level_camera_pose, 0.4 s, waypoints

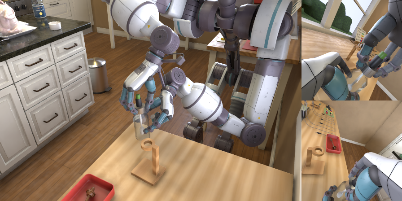R -44 490 712, 2 100 -1, -89 1 -46, 32, tips 21 32 153, 31 84 154, 5 85 155. L -35 574 718, -79 46 -40, -47 -4 88, 32, tips 21 -22 153, 22 -93 154, 9 -55 79. Base. Camera 636, -1 54 84, 100 1 0
R489623428502600499411501454032t500500500i500500500m500500500 L491644430421546460453496588032t500500500i500500500m500500500 B500500500

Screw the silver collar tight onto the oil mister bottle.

R488623428500600500407500538017t501519495i499487497m501491496 L491644429421547460452495588017t503465491i505534491 B500499500
